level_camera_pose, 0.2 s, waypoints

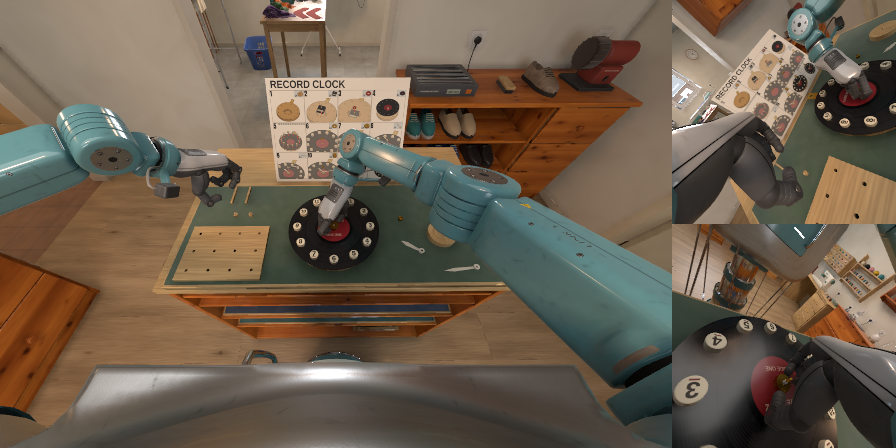R -7 515 351, -1 100 0, -65 -1 -76, 16, tips 17 25 106, 18 69 107, 7 43 74. L -246 375 345, 0 100 0, -48 0 -87, 15, tips 17 -26 106, 17 -68 108, 6 -44 74. Base. Head 0 55. Camera 551, 0 82 57, 100 0 0
R498629338499600500435499424016t500500500i500500500m500500500 L438594336500600500452500413015t500500500i500500500m500500500 B500500500 E500500

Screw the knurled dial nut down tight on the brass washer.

R498629338500600500442500418016m500500499 L439594336500600500452500413015 E499500
